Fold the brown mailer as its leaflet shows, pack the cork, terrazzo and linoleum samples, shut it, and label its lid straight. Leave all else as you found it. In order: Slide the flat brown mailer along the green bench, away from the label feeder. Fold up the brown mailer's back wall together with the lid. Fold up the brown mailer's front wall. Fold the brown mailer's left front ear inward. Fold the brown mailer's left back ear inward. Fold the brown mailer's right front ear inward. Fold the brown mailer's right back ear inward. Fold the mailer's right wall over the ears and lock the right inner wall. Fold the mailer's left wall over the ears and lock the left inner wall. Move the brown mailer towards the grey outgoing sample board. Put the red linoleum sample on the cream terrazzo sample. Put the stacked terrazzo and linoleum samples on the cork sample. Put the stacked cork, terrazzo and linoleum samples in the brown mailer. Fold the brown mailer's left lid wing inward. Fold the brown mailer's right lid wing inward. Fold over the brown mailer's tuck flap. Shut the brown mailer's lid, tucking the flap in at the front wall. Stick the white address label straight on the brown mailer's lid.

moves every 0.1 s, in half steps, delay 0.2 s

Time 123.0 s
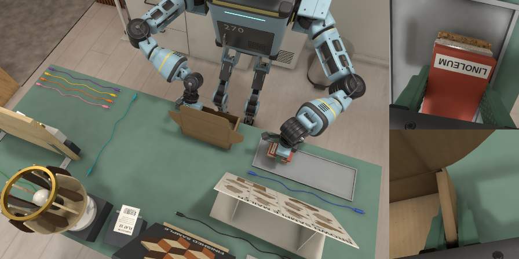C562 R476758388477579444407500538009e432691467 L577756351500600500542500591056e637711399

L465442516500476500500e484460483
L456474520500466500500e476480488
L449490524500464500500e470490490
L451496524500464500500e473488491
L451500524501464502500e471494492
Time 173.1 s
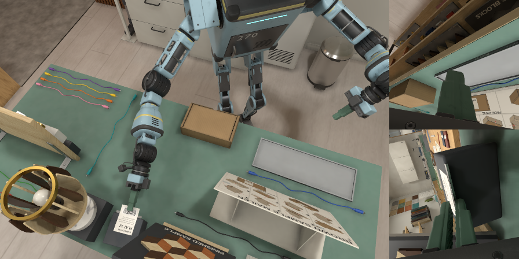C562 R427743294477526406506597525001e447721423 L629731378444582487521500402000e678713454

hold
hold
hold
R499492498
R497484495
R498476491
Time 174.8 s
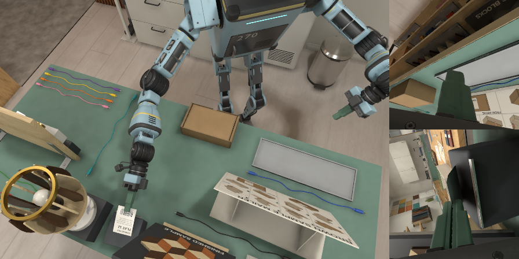C562 R426736292477526406506597525000e447717421 L629731378444582487521500402000e678713454

R510452542e449488545
R520460567e438494565
R538464578500498500500e441494572
R555474578500496500500e448490567
R572484574500492500500e463498559
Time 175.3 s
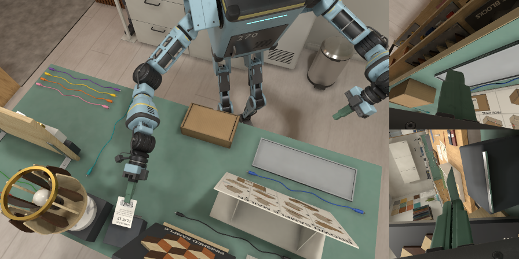C562 R429727301476526406506597525000e437715430 L629731378444582487521500402000e678713454

R583494571500490500500e479514550
R586494567500490500500e491528543
R586496567500490500500e501540537
R588498570500490498500e505540536
R586496569500490500500e504528532
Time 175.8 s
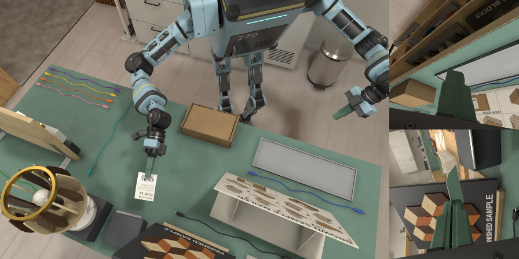C562 R448722321483526405504597526000e428717445 L629731378444582487521500402000e678713454

R586494569500490500500
R588498570500490500500e517544523
R588498570500490500500
R579496563500490500500
R550496539
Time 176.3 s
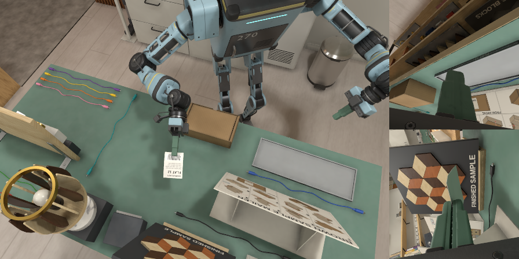C562 R472721341492526404502597526000e430726453 L629731378444582487521500402000e678713454

hold
hold
hold
R500500500 B500500499
B499500493
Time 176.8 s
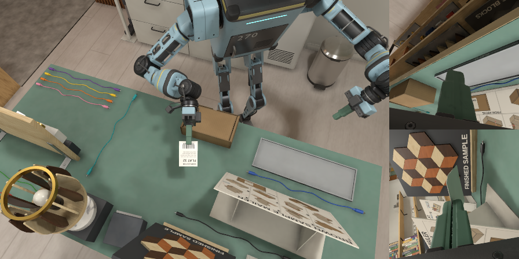C562 R483720349496526404500597526000e433731454 L629731378444582487521500402000e678713454

B498499481
B496499467
B495498454
B494498444
B493498436
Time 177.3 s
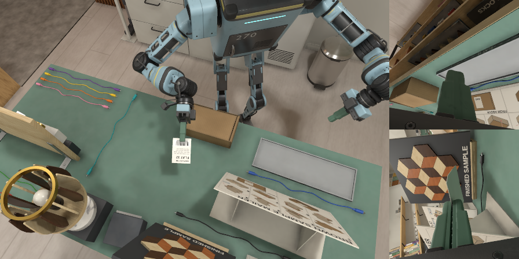C562 R474720354491526404502597526000e430731462 L622731375443582491516500401000e675713448

B492498430
B492498427
B492498426
B492498429
B492498433
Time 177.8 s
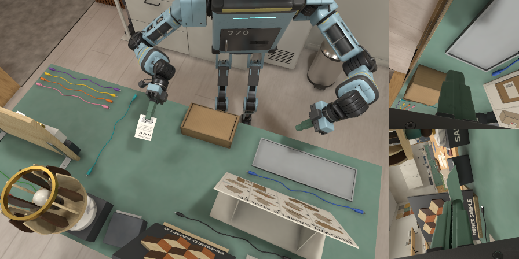C562 R438720383468526409508597525000e422731498 L586731366443582505491500400000e655713425

B493498441
B495498450
B496498463
B497499476
B499500489
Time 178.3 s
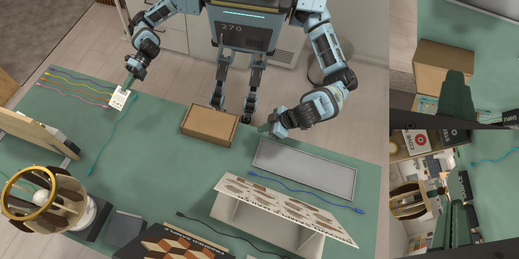C562 R410720418447526419514597522000e422731534 L551731367446582518468500405000e632713407

hold
hold
hold
hold
R545502488500496500500 L485498505
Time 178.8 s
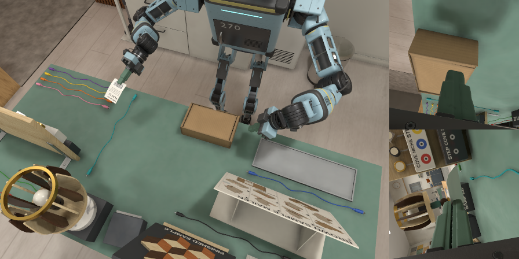C562 R407720425443526422515597521000e423731540 L544731367446582521464500407000e627713404

R588506473500494500500e522540454 L470498506
R603508468500492500500e529546443 L464498506
R603508468500492500500e534548441 L464496506
R601510468500492500500e540548439 L465498508
R603508466500492500500e545546435 L465498508
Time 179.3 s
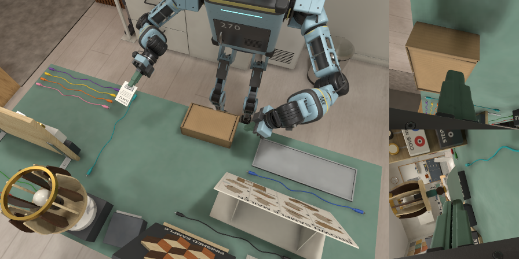C562 R422721420447526420514597522000e427738532 L539730369446582521464500407000e623713403

R603508468500492500500e550542438 L465498508
R604508470500490500500e555538440 L465496508
R603508472499490498500e558534443 L465496508500498500500
R603508472499492498500e560530443 L465498508
R602506470500492500500e563524444 L464496506
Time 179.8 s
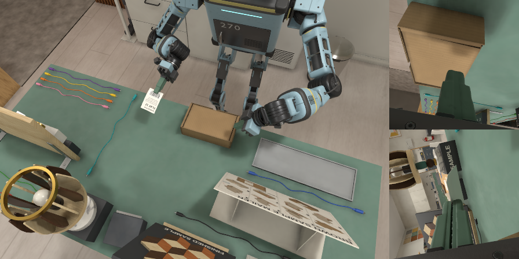C562 R450724412453526416512597523000e440750515 L529729371446582521464500407000e616712402

R602508470500492500500e564520448 L465498508
R602508470500492500500e563516450 L465498508
R602508470500490500500e566512453 L465498508
R602508470500490500500e566508458 L465496508
R598514472500492500500e563506463 L467498508
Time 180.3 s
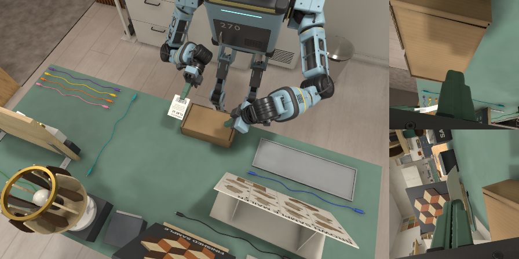C562 R478726404459526412511597524000e458756499 L519729373446582521464500407000e608712401

R582534475500494500500e549506483 L465496508
R562550482500494500500e531508504 L466496506
R533538491e513506508 L478496504
hold
hold
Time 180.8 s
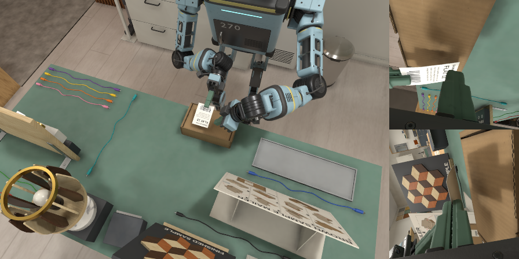C562 R502733397465526410509597524000e473758493 L510728375446582521464500407000e600710401

hold
R500500500
hold
R500504500 L489506504
R500512500 L470516513
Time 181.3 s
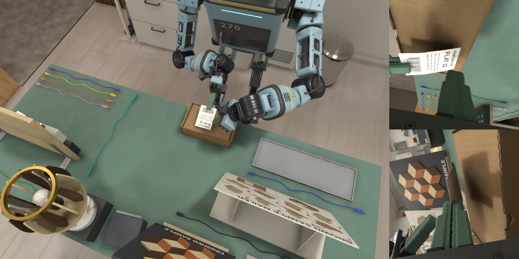C562 R503734396466526410509597524000e473758493 L509728375446582520464500407000e600710401

R498516501 L457524517
R498518501 L454526519
R500518500 L457528515
R500518500 L460534514
R500514500 L472530510
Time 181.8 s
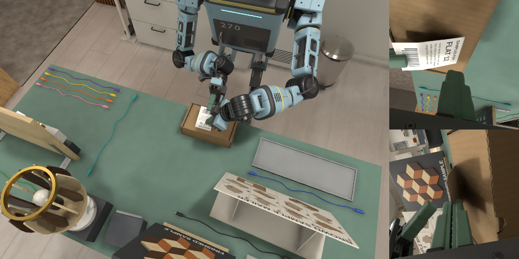C562 R503737396466526410509597524000e473759495 L501732378446582521464500407000e594712402

hold
L498502501
hold
hold
hold
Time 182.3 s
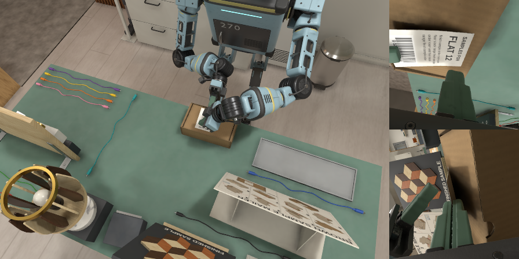C562 R503740396466526410509597524000e473760496 L495738380446582521464500407000e589713404

hold
R500498500
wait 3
L500508500
L500524500
L501536502
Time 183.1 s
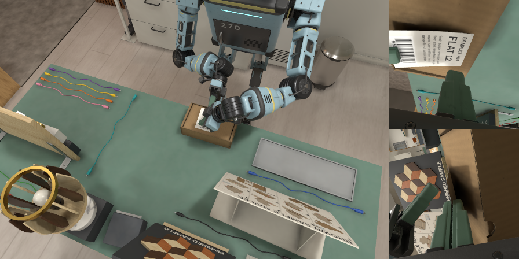C562 R503740396466526410509597524000e473760496 L495738380446582521464500407000e589714404

L501536502
L500530500
L500522500
L499520498
hold
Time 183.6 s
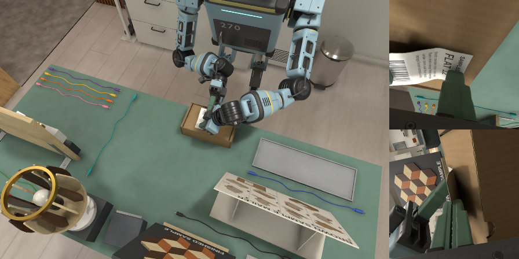C562 R503740396466526410509597524000e473760496 L495745381446582521464500407000e590717406

hold
R503496501500500500512 L499520498
R503494503500500500514
R509494518
R511498532e499506515 L500518500
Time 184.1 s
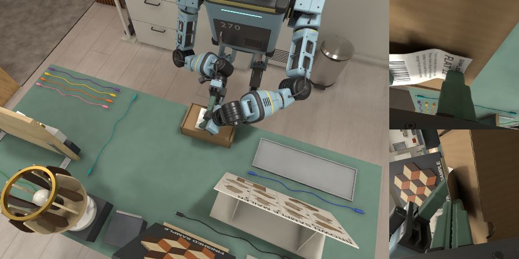C562 R503740396466526410510597524006e473760496 L495745381445581521464500407000e590717406

R515500543506500498500e504508518 L500516500
R517504549513500495486e514508516
R512514547525500491500
R504528537532500489500
R492546520534500488500
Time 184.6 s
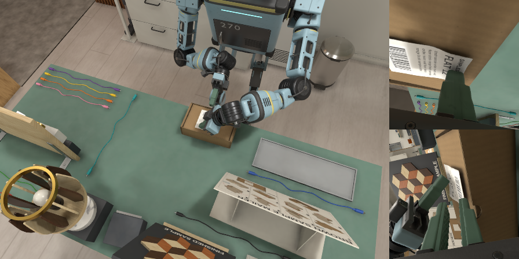C562 R506740406467531411511595529010e475761500 L495745381445581521464500407000e590718406

R480554503532500489500e502500499
R478536486521500493500
R484514480509500497500
R493504486
hold
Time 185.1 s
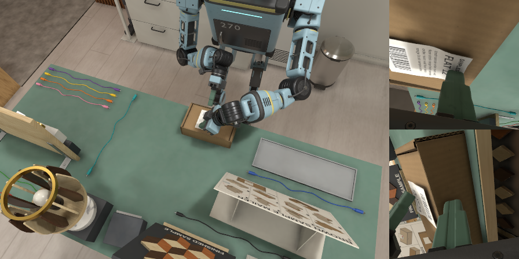C562 R504750410471556423519583553000e477762501 L495745381445581520464500407000e590718406

hold
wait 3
R499500496
hold
hold
R499502498
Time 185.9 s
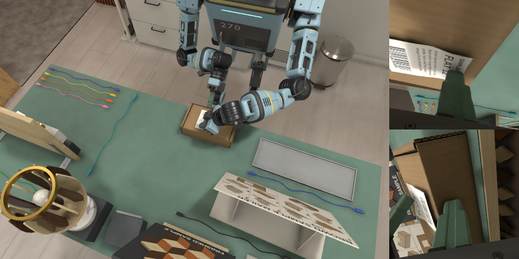C562 R503750408471557423520582554000e477762500 L495745381445581520464499407000e590718406

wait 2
L503516508
L506516517
L509516525
L510518528
L511518530
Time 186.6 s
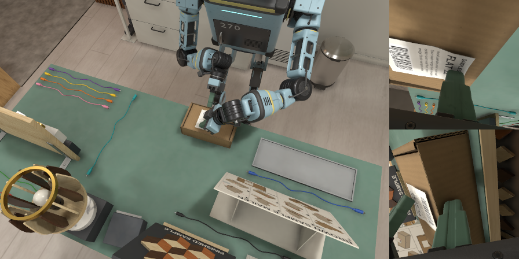C562 R503750408471557423520582554000e477762500 L495745382445581519465499406000e591718406

L511518530
L511518530
L509518531
L509518531
L509518531
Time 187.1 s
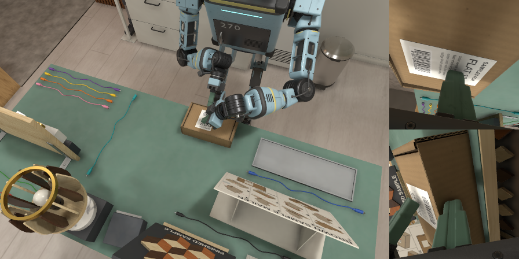C562 R503750408471557423520582554000e478762500 L498745387445581519465498406000e595721406

L509516531
L509516533
L511518530
L510518528
L511516530
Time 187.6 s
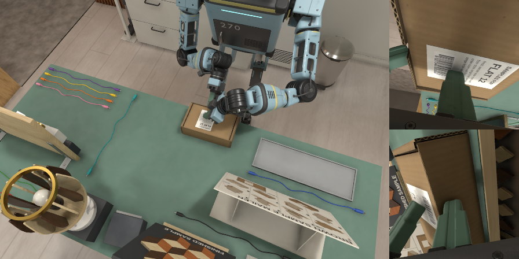C562 R503750408471557423520582554000e478762500 L500746393445581519465498406000e598724407

L509516531
L506516523
L503516514
hold
hold
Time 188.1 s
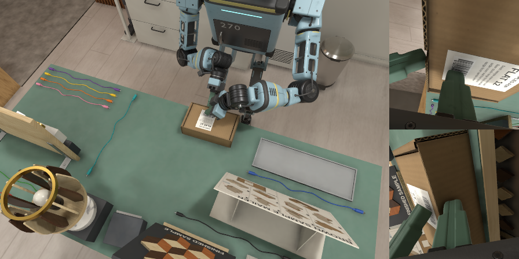C562 R503750408471557423520582554000e478762500 L502746398445581519465498406000e601726408

R480466516 L515482499
R458436532500500500518e478494491 L532450489503500497521
R432436528e458488494 L553438469
R411456512500500500528e444486505 L573456459502500499531
R404468498e441486506 L581466454
R401472490500502500518e441484506 L583468452500502500517
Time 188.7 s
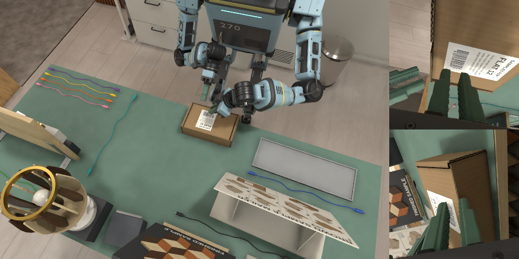C562 R495740413471557423520582554018e473761499 L508738395446582520465500406019e605722406

R397472492e441480508 L581470452
R405470495500500500500e444478509 L574470457499500498500
R441482500 L548482473
R481496500
hold
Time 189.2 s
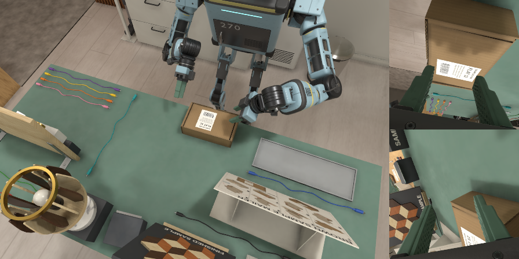C562 R468731412471557423520582554050e456756501 L530728382446582520465500406050e621716404

hold
hold
hold
hold
hold
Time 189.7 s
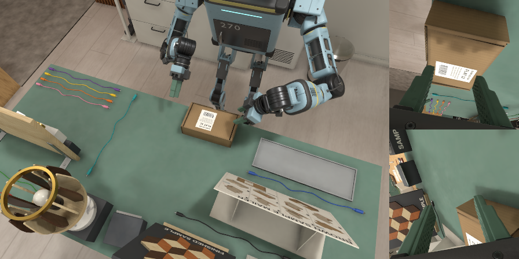C562 R465731412471557423520582554050e455755501 L532727381446582520465500406050e622716404

hold
hold
hold
hold
hold
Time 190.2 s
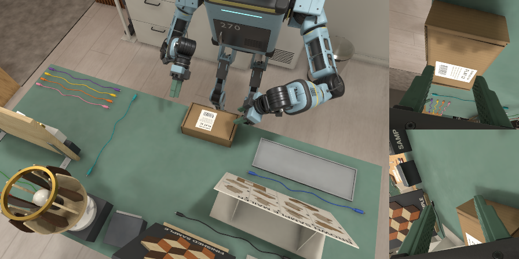C562 R465731412471557423520582554050e455755501 L532727381446582520465500406050e622716404

done
